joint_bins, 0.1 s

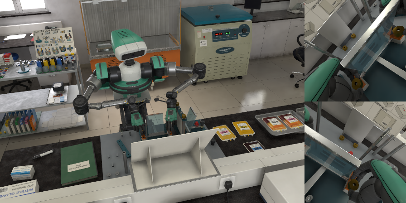R joints 81 35 -90 127 36 -85 94, 415 8 85, -1 12 -99, 100 3 0, 21, tips 15 29 124, 24 66 125, 7 65 125, -10 40 63, -21 39 57. L joints 95 76 -100 134 56 -59 50, 415 193 86, -9 3 -100, -95 31 9, 22, tips 17 -29 124, 24 -66 124, 6 -66 124, -10 -40 61, -21 -40 55. Torso joints 238. Base. Camera 1816 -171 1187, -84 15 -52, 21 98 -4

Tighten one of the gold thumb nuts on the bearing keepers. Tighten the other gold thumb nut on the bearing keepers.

130 139 128 129 136 154 97 64 128 125 129 128 129 129 128 130 129 128 128 128 128 128 128 125 122 130 131 113 109 168 62 128 128 128 128 128 128 128 127 128 128 128 128 128 128 128 128 128 128 128
